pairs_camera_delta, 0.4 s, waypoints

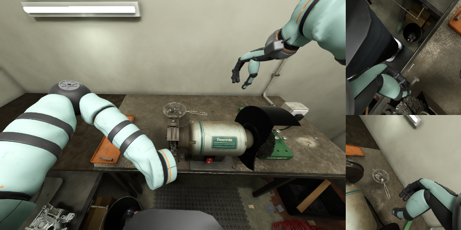R 219 -106 376, 0 73 68, -27 -66 70, 28, tips 13 19 104, 18 60 106, 3 59 105. L -29 175 468, 12 -24 96, 5 -97 -25, 3, tips 12 -31 104, 18 -46 106, 4 -47 106. Base. Head 2 40. Camera 552, 0 -73 -68

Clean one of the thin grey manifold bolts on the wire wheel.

R: position x=+0 y=+0 z=+0 grip=+1 thumb thumb_x=+0 thumb_y=+0 thumb_z=+0 index index_x=+0 index_y=+0 index_z=+0 middle middle_x=+0 middle_y=+0 middle_z=+0 | L: position x=+0 y=-8 z=+2 grip=-3 thumb thumb_x=+2 thumb_y=-15 thumb_z=-5 index index_x=-1 index_y=+10 index_z=-4 middle middle_x=+0 middle_y=+6 middle_z=-3 | base forward=+0 left=+0 turn_left=+0.0
